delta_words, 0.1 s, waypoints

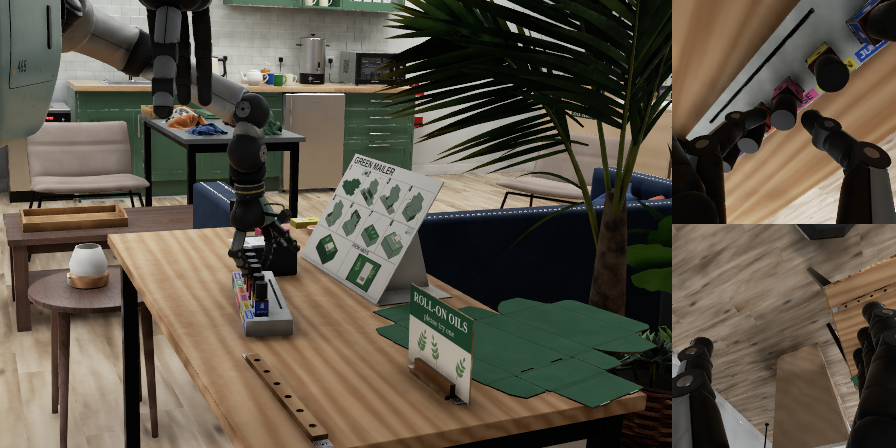R -162 68 854, 0 100 0, -5 0 100, 126, tips 0 -75 145, 23 74 147, 0 74 147, -23 74 147. L -148 463 1621, 7 99 8, -61 11 -78, 30, tips 0 25 144, 23 -102 129, 0 -23 147, -23 -102 129. Base. Camera 566, 1 22 97, 100 -3 0

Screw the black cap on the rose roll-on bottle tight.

R near 1 tipaway 0t500500500i500500500m500500500r500500500 L right 0 cw 1 close 9t500496501i500501501m500505500r500501501 B500501500
